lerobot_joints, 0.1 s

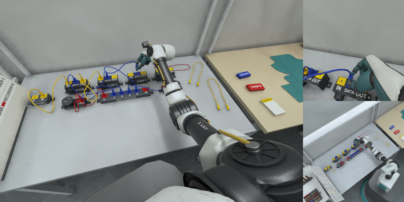R joints 43 17 71 37 -66 24, 685 -287 893, 18 58 -80, 95 -30 0, 4, tips 16 33 124, 16 60 126, 7 45 63, -10 43 56, -22 42 51. Torso joints 311. Base. Head -29 50. Camera 90 -41 1403, 52 -31 -80, -48 -88 3
{"j1.pos": 43.5, "j2.pos": 17.5, "j3.pos": 71.3, "j4.pos": 37.0, "j5.pos": -66.2, "j6.pos": 23.8, "grip.pos": 5, "thumb_x.pos": 15.7, "thumb_y.pos": 32.8, "thumb_z.pos": 124.4, "index_x.pos": 16.4, "index_y.pos": 59.5, "index_z.pos": 125.6, "middle_x.pos": 6.9, "middle_y.pos": 44.8, "middle_z.pos": 62.9, "ring_x.pos": -9.9, "ring_y.pos": 43.1, "ring_z.pos": 56.0, "little_x.pos": -22.0, "little_y.pos": 41.6, "little_z.pos": 50.9, "t1.pos": 311.1, "forward.pos": 0.0, "left.pos": 0.0, "turn_left.pos": 0.0, "pan.pos": -28.6, "tilt.pos": 49.7}

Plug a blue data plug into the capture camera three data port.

{"j1.pos": 43.2, "j2.pos": 17.9, "j3.pos": 69.0, "j4.pos": 40.2, "j5.pos": -64.1, "j6.pos": 21.4, "grip.pos": 0, "thumb_x.pos": 17.7, "thumb_y.pos": 45.6, "thumb_z.pos": 120.9, "index_x.pos": 18.0, "index_y.pos": 47.2, "index_z.pos": 121.4, "middle_x.pos": 6.8, "middle_y.pos": 44.8, "middle_z.pos": 63.7, "ring_x.pos": -9.9, "ring_y.pos": 43.3, "ring_z.pos": 55.8, "little_x.pos": -21.7, "little_y.pos": 41.6, "little_z.pos": 50.9, "t1.pos": 311.1, "forward.pos": -0.2, "left.pos": 0.1, "turn_left.pos": 0.0, "pan.pos": -28.6, "tilt.pos": 49.7}
